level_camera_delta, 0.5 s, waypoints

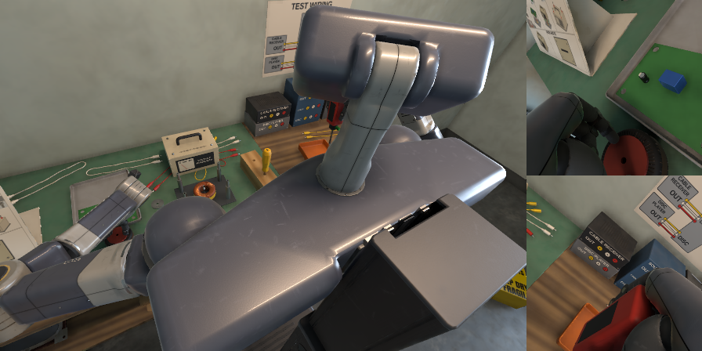R 278 468 742, 0 100 0, -49 0 87, 36, tips 16 13 124, 22 64 126, 6 64 126, -13 54 121, -28 56 109. L -403 737 409, 0 100 0, 99 0 11, 25, tips 15 -18 125, 15 -71 126, 6 -44 63, -10 -41 56, -22 -41 52. Base. Camera 789, 6 73 68, 100 -8 0

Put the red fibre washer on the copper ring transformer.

R500499500500500500485t503536491i498478492m500487494r500500500 L499494500500500500484t501482496i502517495m500500500r500498499l500500499 B500500500
